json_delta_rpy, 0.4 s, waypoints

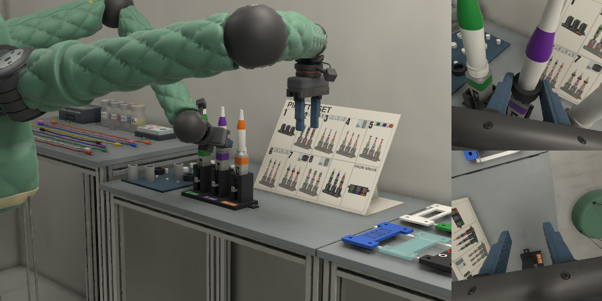R 726 -467 274, 0 0 -100, -100 -7 0, 46. L 753 -105 170, 85 37 -37, 40 -92 0, 37. Camera -620 -1730 591, 64 74 -20, 76 -65 0

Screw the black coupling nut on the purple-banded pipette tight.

{"right": {"position": {"x": -0.3, "y": 1.1, "z": 0.8}}, "left": {"position": {"x": 0.6, "y": 2.9, "z": -0.4}, "rotation": {"roll": -0.3, "pitch": 0.1, "yaw": -42.7}, "grip": 0.29}}
